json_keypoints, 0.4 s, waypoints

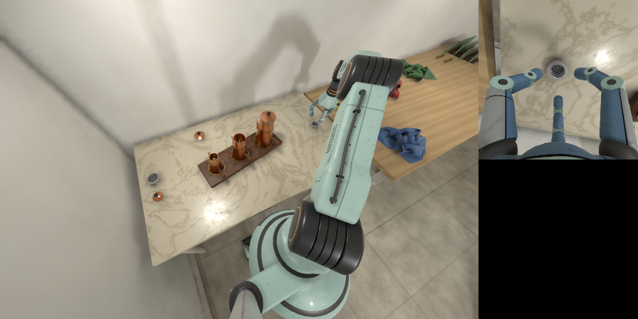R 433 -485 72, -1 1 -100, 16 99 1, 58, tips 0 -37 147, 32 18 146, -32 18 147. Base. Camera 30 181 701, 47 -22 -86, -42 -91 0
{"arm": {"points": [433.3, -485.9, 192.3, 426.4, -523.0, 71.9, 439.0, -446.3, 72.6], "thumb": [0.0, -36.7, 146.5], "index": [32.2, 18.4, 146.5], "middle": [-31.9, 18.5, 146.6]}, "base": [0.0, 0.0, 0.000]}

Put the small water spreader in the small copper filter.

{"arm": {"points": [434.3, -486.6, 142.7, 427.4, -523.9, 22.3, 440.1, -446.8, 23.0], "thumb": [0.0, -36.7, 146.3], "index": [32.4, 18.5, 146.4], "middle": [-32.5, 18.7, 146.3]}}
